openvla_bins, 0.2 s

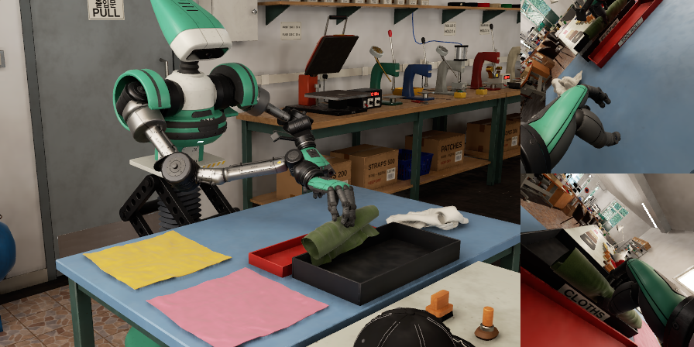R 214 120 1481, 22 94 -27, 61 -35 -71, 13, tips 15 26 125, 22 54 126, 4 55 127, -12 61 121, -28 49 109. L 162 56 1901, 1 98 22, -44 -19 88, 60, tips 15 -9 124, 24 -84 125, 6 -84 125, -10 -40 66, -21 -39 59. Base. Camera 555, -1 -97 -23

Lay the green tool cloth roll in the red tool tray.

126 127 130 128 131 130 1 128 128 128 128 128 128 128 128 128 128 128 128 128 128 128 128 128 128 128 128 128 161 128 128 128 128 128 128 128 128 128 128 128 128 128 128 128 128 128 128
